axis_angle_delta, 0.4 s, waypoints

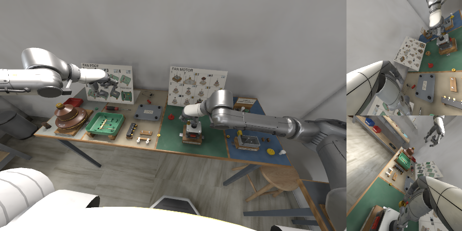R 525 -23 183, 19 -2 -98, 19 98 1, 5, tips 17 36 122, 19 66 124, 7 48 70, -11 45 62. L 547 383 329, 27 8 -96, -71 69 -14, 21, tips 16 -25 122, 17 -77 124, 7 -47 80, -11 -44 71. Base. Head 7 49. Camera 132 12 681, 65 8 -75, 13 -99 0

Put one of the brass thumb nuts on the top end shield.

right position: -0.2 -0.2 -3.8; rotation: 0.49 -0.84 0.24 0.1; gripper: 0.1; thumb: -0.1 0.5 -0.2; index: 0.0 -0.4 -0.2; middle: 0.0 -0.1 0.0; ring: 0.0 -0.1 0.1
left position: -0.1 0.0 0.0; rotation: 0.12 0.44 -0.89 0.3; gripper: 2.1; thumb: 0.0 0.0 0.0; index: 0.0 0.0 0.0; middle: 0.0 0.0 -0.1; ring: 0.0 0.0 0.0
base: 0.0 0.0 0.0
